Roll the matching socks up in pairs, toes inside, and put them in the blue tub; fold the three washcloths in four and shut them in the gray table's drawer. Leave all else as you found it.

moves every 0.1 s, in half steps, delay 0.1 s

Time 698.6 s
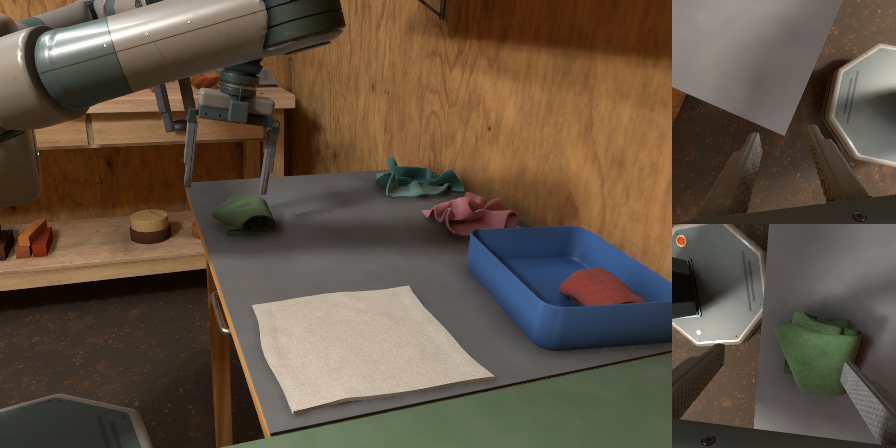C521 R452583509489599497595512528127e486500432 L413569578520597484436500423050e341511650

R536530507
hold
hold
R502500499501500497500
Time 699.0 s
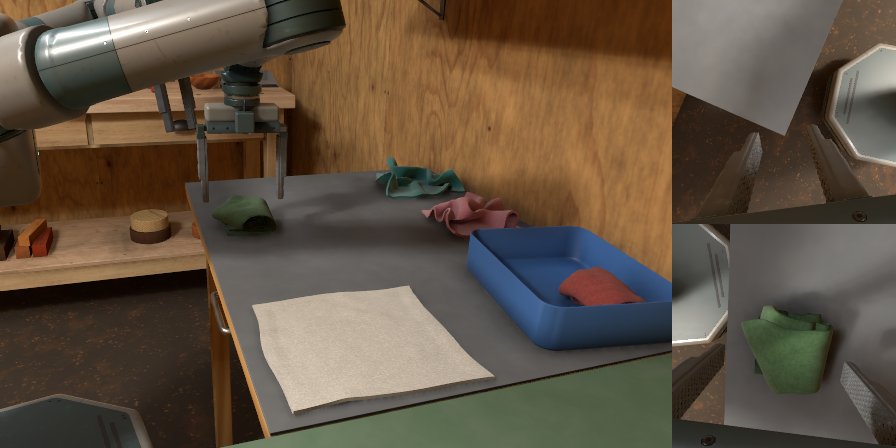C521 R458587510499600500596501529127e487500432 L413569578520597484436500423050e341511650

hold
hold
R497498499
R499510498
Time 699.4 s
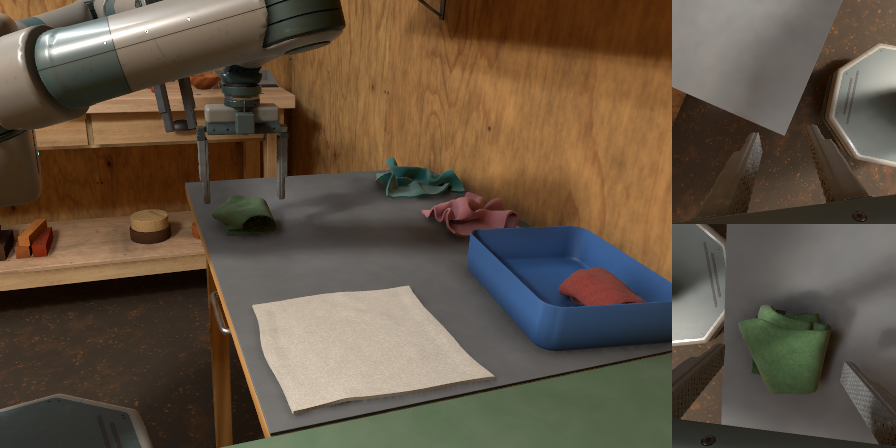C521 R458587510500600500596500529127e487500432 L413569578520597484436500423050e341511650

R499528498
R501546497500500500496
R502552499
R502550499500500500496
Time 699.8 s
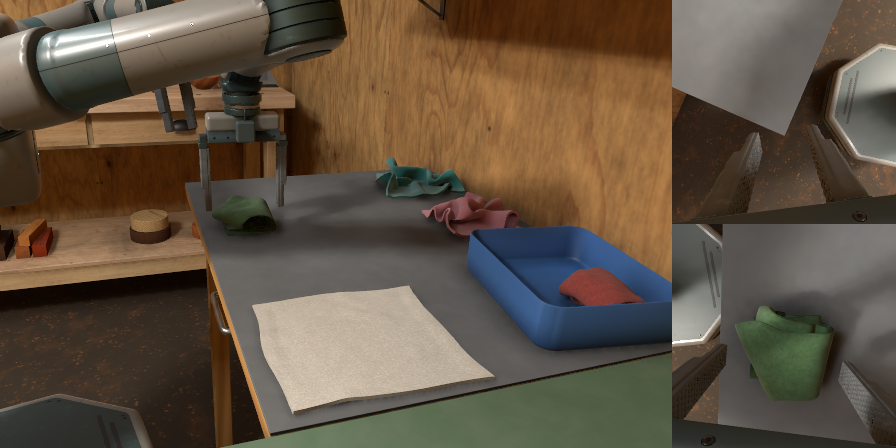C521 R458593510500600500596500529123e488504433 L413569578520597484436500423050e341511650

R500548500
R500536500e505520511
R497522499
R499508498
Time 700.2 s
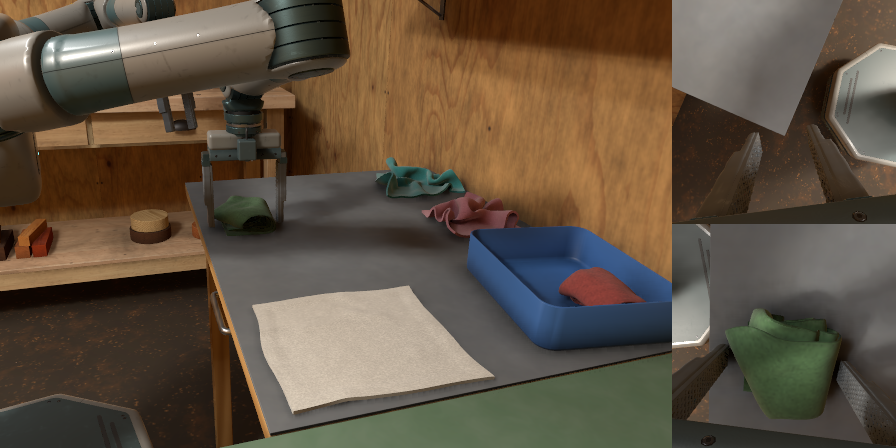C521 R459600510500600500596500529119e489508435 L413569578520597484436500423050e341511650

hold
R499500498502500499491
hold
hold
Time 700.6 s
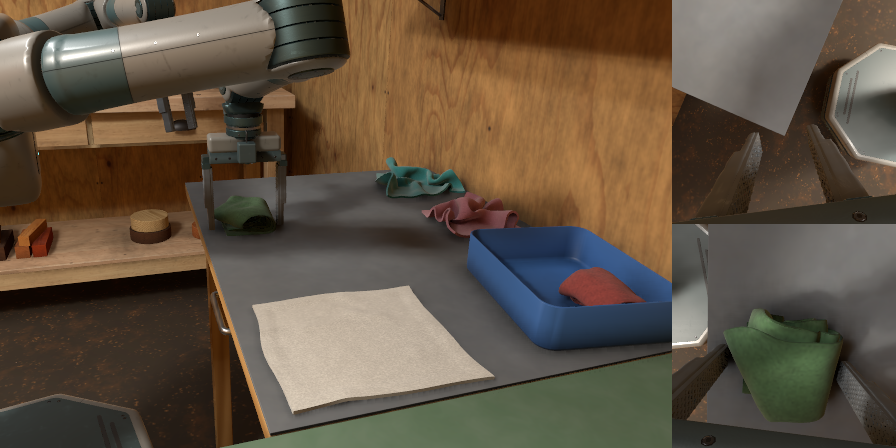C521 R459601510500600500596500529119e489508435 L413569578520597484436500423050e341511650

hold
hold
hold
R497498499500500500491
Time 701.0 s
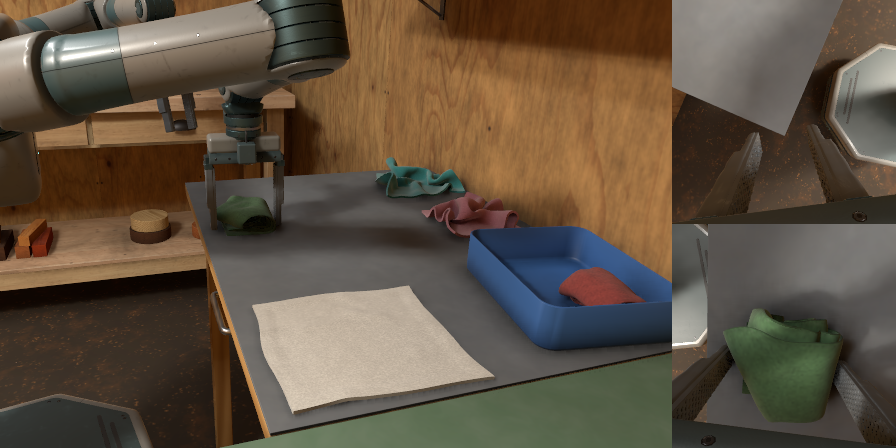C521 R459601510500600500596500529110e489508435 L413569578520597484436500423050e341511650

hold
R497498499500500500497
R499498498500500500490
hold
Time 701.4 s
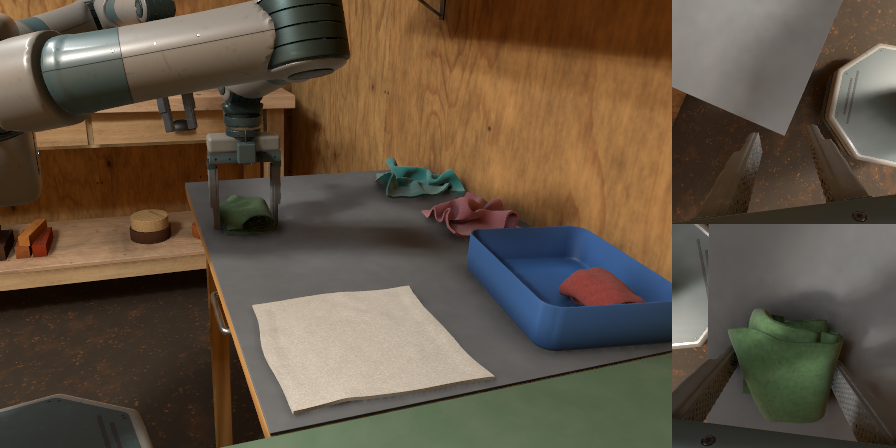C521 R458600510500600500596500529091e489508435 L413569578520597484436500423050e341511650

hold
R497498499499500498490
hold
hold
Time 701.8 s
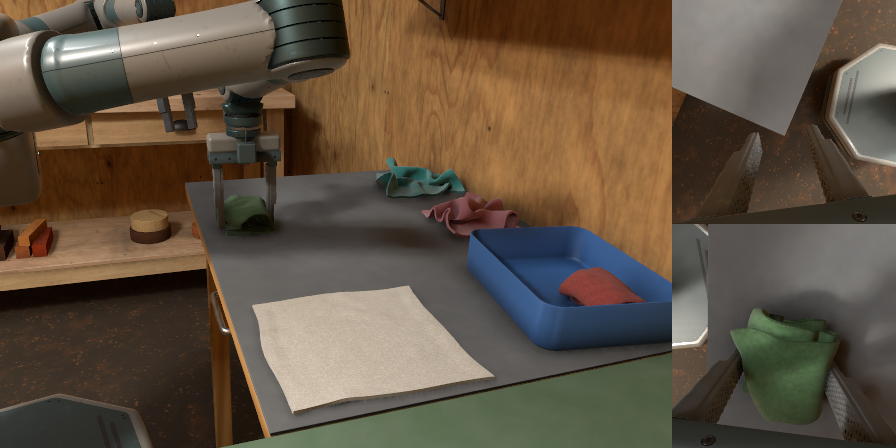C521 R458600510501600500596499529081e489508435 L413569578520597484436500423050e341511650

hold
hold
R497500499500500500490
hold
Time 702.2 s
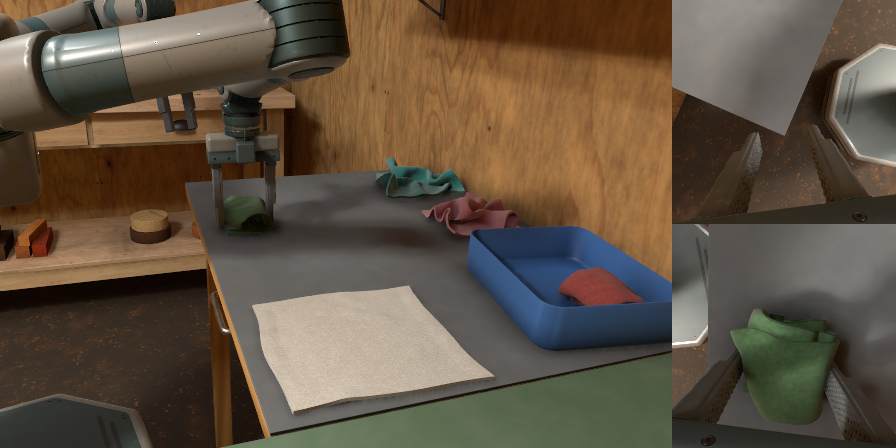C521 R458600510501600500596499529072e489507435 L413569578520597484436500423050e341511650

hold
hold
R498498496500500500492
hold
R498498496502500499490
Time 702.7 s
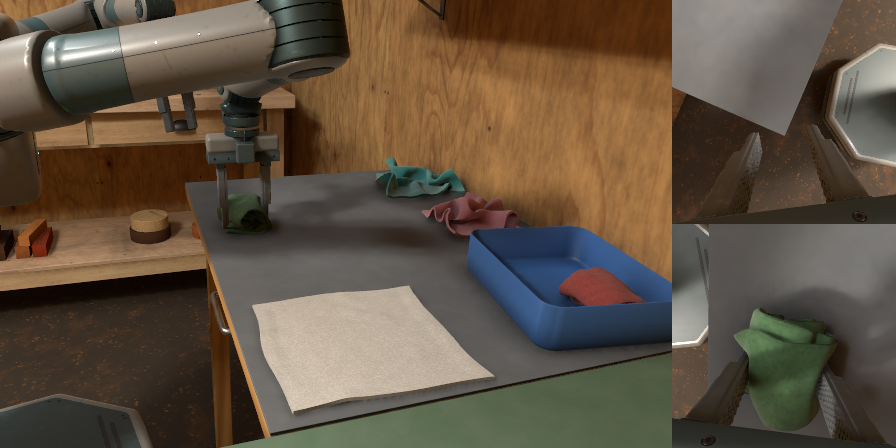C521 R458600510501600500596499529064e489507435 L413569578520597484436500423050e341511650

hold
R497498499502500499493
R497498499500500500500
R497498499500500500490
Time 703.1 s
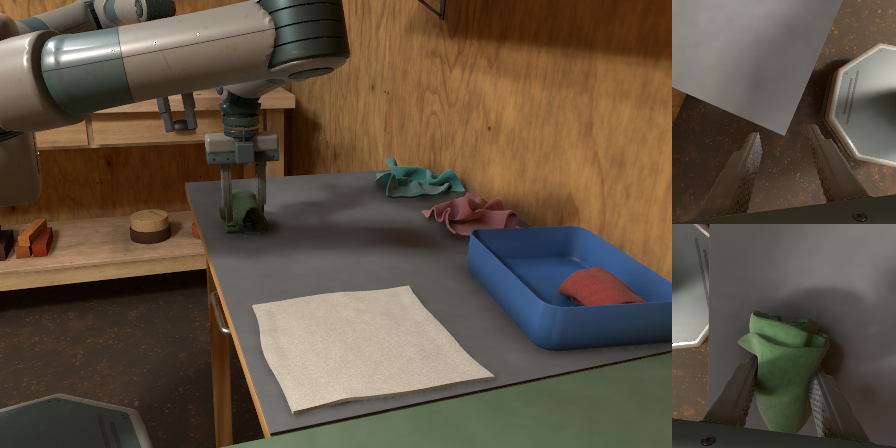C521 R458600510501600500596499529047e489507435 L413569578520597484436500423050e341511650

hold
R497498497500500500491
hold
hold
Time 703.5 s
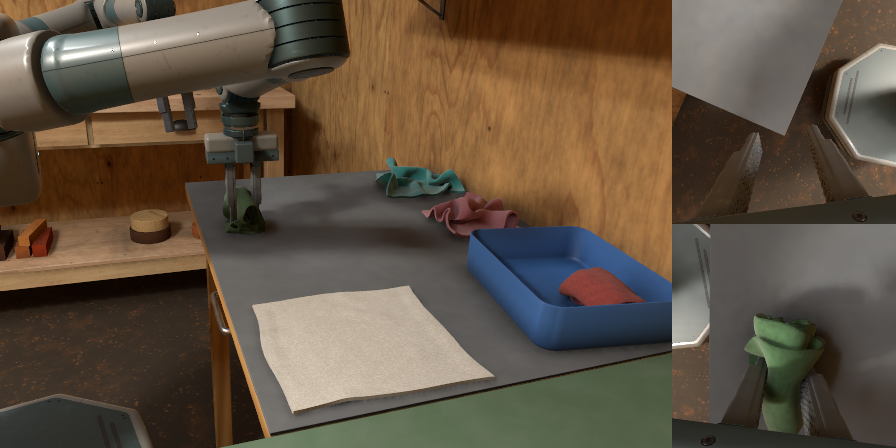C521 R458600510501600500596499529030e489507435 L413569578520597484436500423050e341511650

hold
hold
R500484500
R502468499501500497500
R506454499
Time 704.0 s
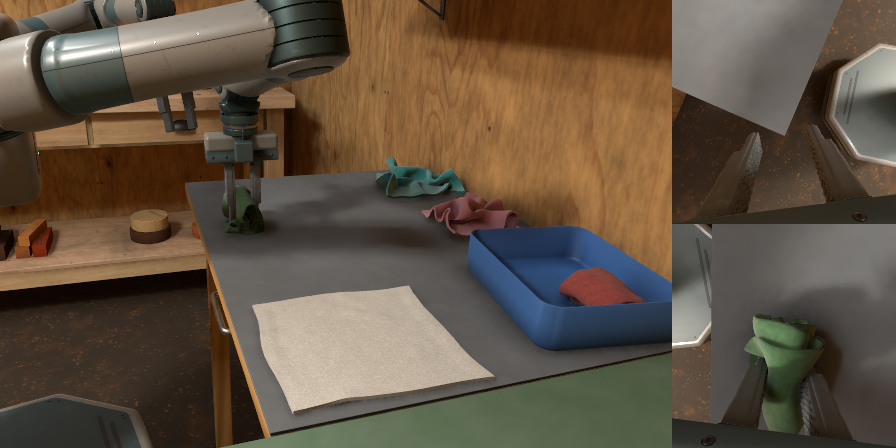C521 R458598510501600500596498529030e489506435 L413569578520597484436500423050e341511650

R508448498
R511446499501500497500
R516442501e490466487
R522442499502502495500
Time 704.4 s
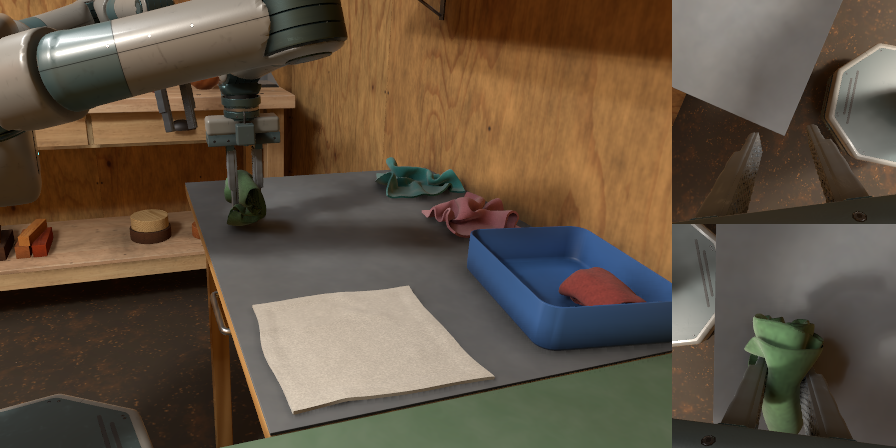C521 R460590510503600501596497529030e487502432 L413569578520597484436500423050e341511650

R529438495501502493500
R536436492501504493500
R543434489501504493500
R551432485501504493500
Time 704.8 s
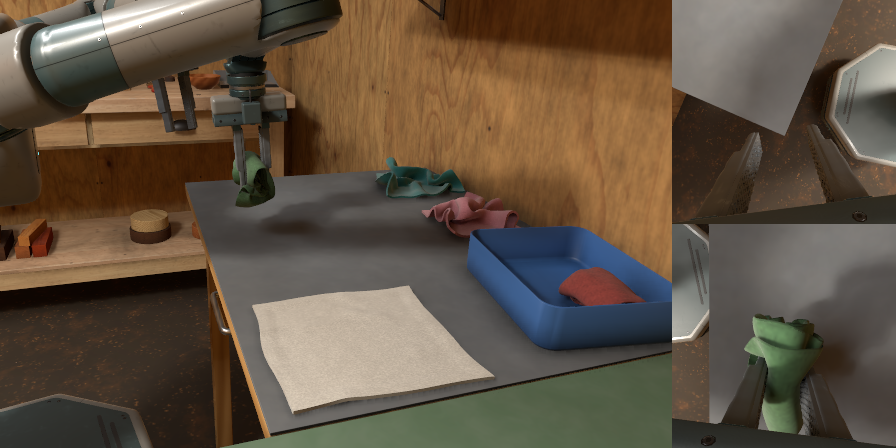C521 R465580509507600502596493527030e485496428 L413569578520597484436500423050e341511650

R552434485503504492500
R539450489
hold
R507490497
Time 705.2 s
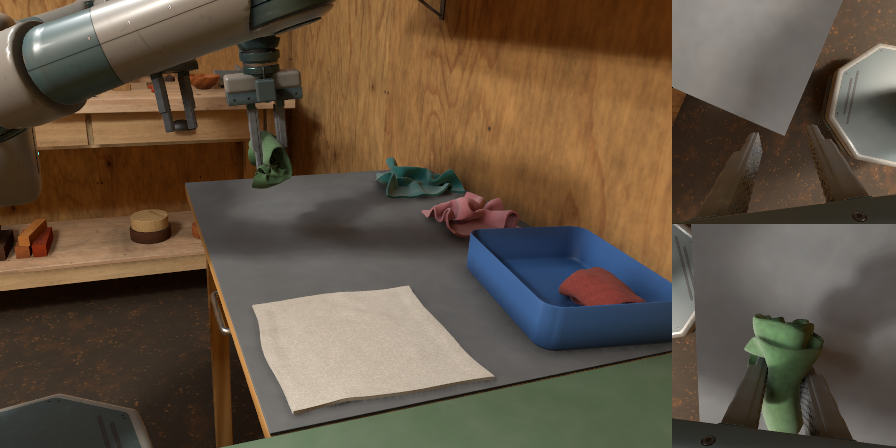C521 R473571507510599503596490525030e483494423 L413569578520597484436500423050e341511650

Re497494503
hold
hold
hold
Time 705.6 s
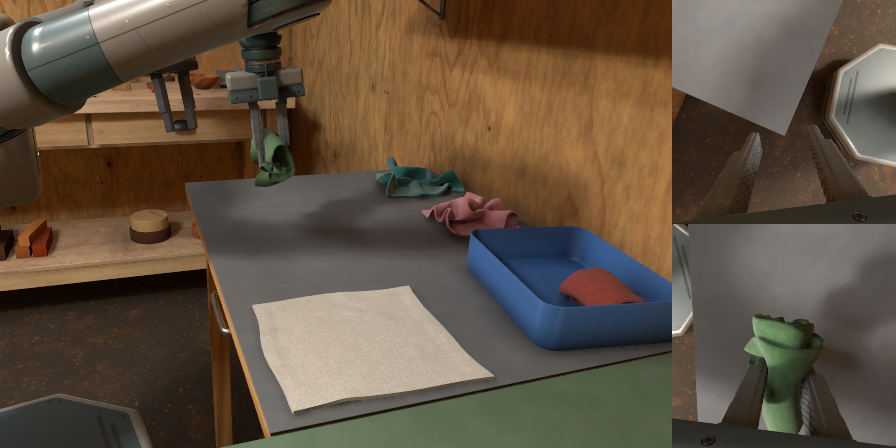C521 R473571507510599503596490525030e483493423 L413569578520597484436500423050e341511650

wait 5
R533496476501500497500
R568492453501500493500
R599490432502502490500
R607490426504502489500e485528415
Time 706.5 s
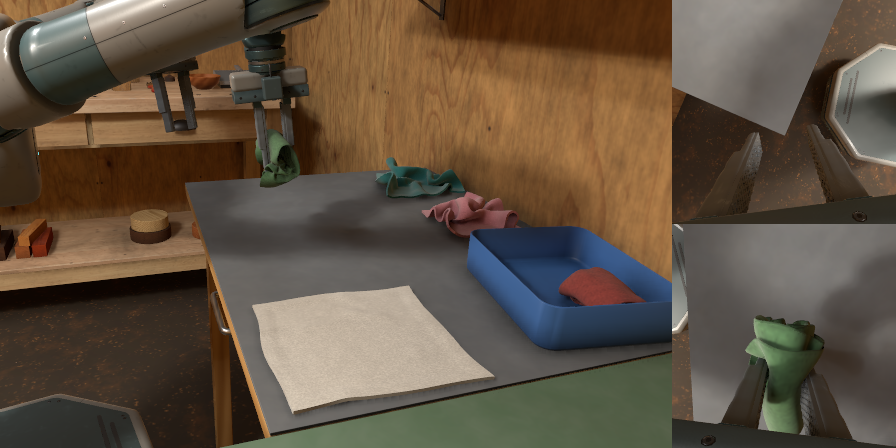C521 R479571503512599503596488525030e482495415 L413569578520597484436500423050e341511650

R607492426503502488500e483524424
R607492431503502488500e481522431
R606492433501502488500
R607492435501502488500
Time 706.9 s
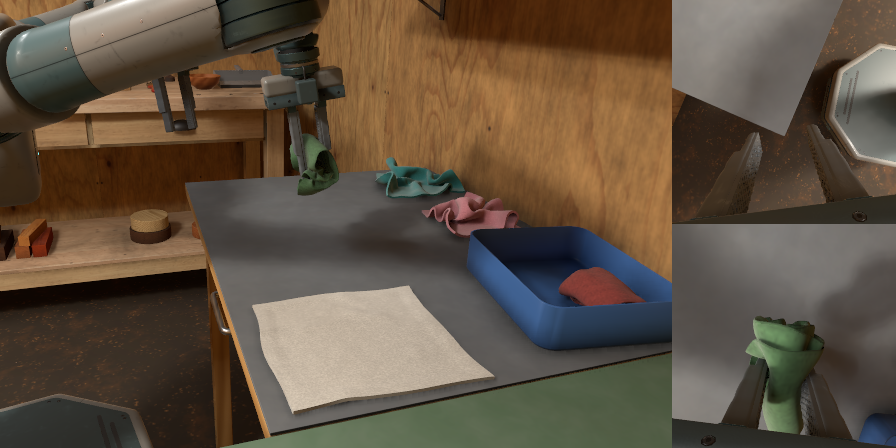C521 R497570492518598505595482524030e479499402 L413569578520597484436500423050e341511650

R606494438503502488500
R605496440503502488500
R604496443503502488500
R603496446502502486500e490514474
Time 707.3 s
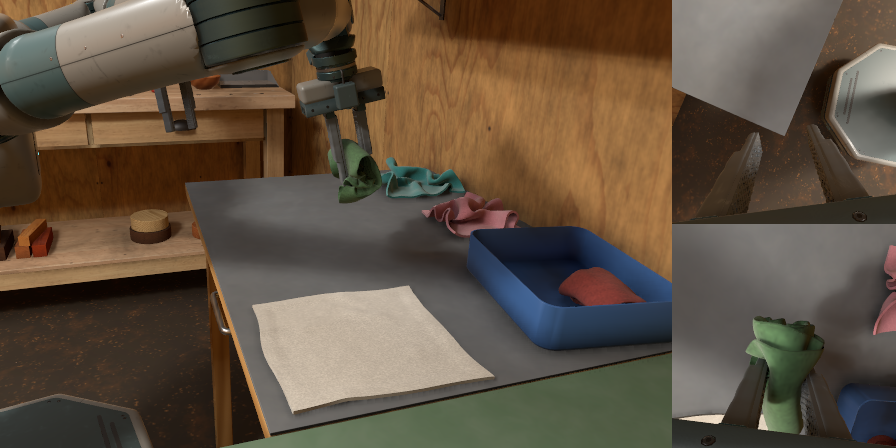C521 R514569482523597506594476523030e476504394 L413569578520597484436500423050e341511650

R603498446500502487500
R604496448500504487500
R604498448501504488500
R605500447503504488500
